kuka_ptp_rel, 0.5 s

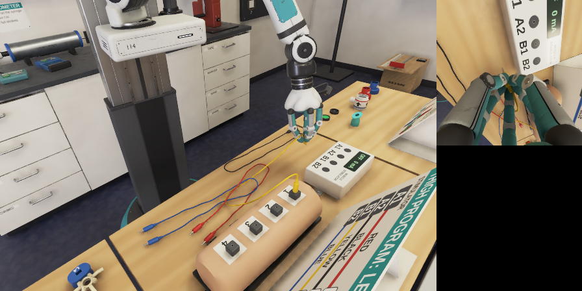R joints -35 54 97 -28 20 120, 566 310 127, 25 -2 -97, 50 -85 15, 10, tips 0 -14 149, 9 -3 147, 7 9 148, -8 11 149, -14 -1 151. Torso joints 861. Base. Camera 1012 -244 581, -71 40 -58, 52 85 -6

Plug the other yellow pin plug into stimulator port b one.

PTP_REL {A1 -7.28, A2 9.56, A3 -16.81, A4 -27.02, A5 18.54, A6 2.66}
GRIP(0.0)
